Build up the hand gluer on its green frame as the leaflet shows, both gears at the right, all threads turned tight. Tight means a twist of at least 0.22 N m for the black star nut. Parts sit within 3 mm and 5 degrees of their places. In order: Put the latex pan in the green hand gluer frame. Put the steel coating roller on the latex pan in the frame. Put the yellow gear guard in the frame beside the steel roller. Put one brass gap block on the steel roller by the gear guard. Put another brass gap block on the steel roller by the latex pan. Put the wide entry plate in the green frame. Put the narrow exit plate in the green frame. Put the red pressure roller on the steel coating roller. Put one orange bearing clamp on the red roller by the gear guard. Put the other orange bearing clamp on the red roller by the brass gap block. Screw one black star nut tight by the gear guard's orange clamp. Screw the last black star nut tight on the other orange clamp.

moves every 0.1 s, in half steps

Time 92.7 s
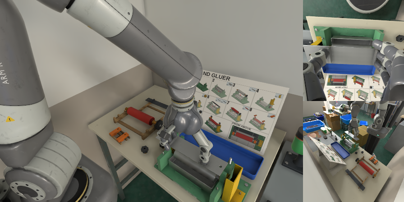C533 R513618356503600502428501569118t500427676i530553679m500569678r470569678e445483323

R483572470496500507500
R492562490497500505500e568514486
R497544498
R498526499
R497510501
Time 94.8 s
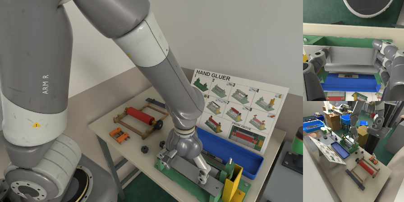C533 R513639354500600500428500569118t500427676i530553679m500569678r470569678e467489321

R500510500
R500508500
hold
hold
R500498500
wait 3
R500500500t500512502m500491501r500491501
Rt500503500m500498500r500498500
Rt500499500i500501500m500501500r500501500
Rt500498500i500503500m500502500r500502500
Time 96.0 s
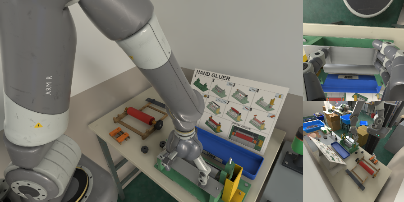C533 R513640354500600500428500569121t500426676i530553679m500570677r470570678e468489321

R500500500t500497500i500504500m500503500r500503500
Rt500496500i500508500m500505500r500505500
Rt500490500i500524500m500511501r500511501
Rt500486500i500526500m500518500r500517500
Rt500487500i500523499m500514500r500513500
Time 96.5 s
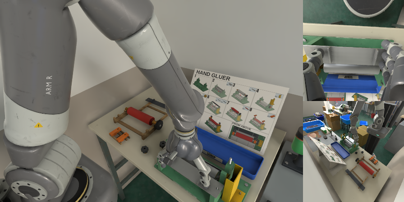C533 R513640354500600500428500569150t500413676i530578679m500587678r470586678e468489321

Ri500512500r500507500
Ri500509499r500503500
Rt500498500r500501500
hold
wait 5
R500498500
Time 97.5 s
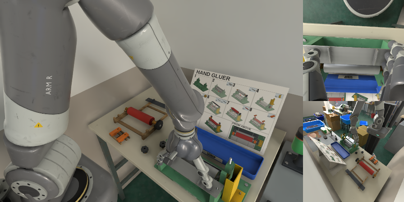C533 R513640354500600500428500569152t500407676i530590678m500591678r470590678e468489321

R500490500
R500476500
R499458502
R501440510501500498500
R502428527503500495500
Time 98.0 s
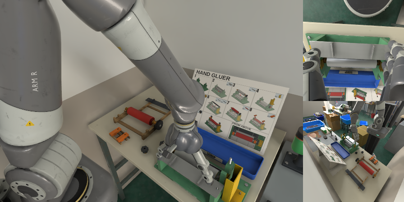C533 R513631355501600501427500569152t500407676i530590678m500591678r470590678e459486321

R504428550504500493500
R503442573505500492500
R503462592508500491500
R500480600508500491500
R499494602511498490500
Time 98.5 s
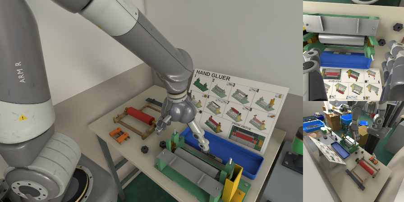C533 R514618375510599506428503569152t500407676i530590678m500590678r470590678e450484325

R497502602514498490500
R494508603514500490500
R492514602515500491500
R492518602514498492500
R490518601516498494500
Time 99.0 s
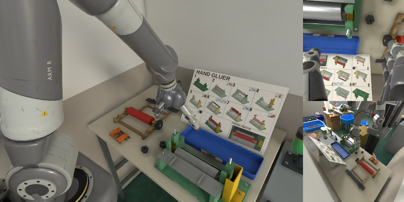C533 R513620404518597517427501569152t500407676i530590678m500590678r470590678e459487332

R488520601515498495500
R486520600511498498500
R485520602507498500500
R484520599505498503500
R481520600501498506500
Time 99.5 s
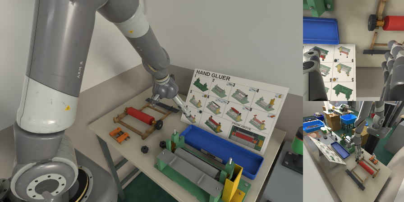C533 R509626432518595525426496568152t500407676i530590678m500590678r470590678e469494346

R481520600498498506500
R480522601495498508500
R477522599491498511500
R477522599486498510500
R475524598485498509500
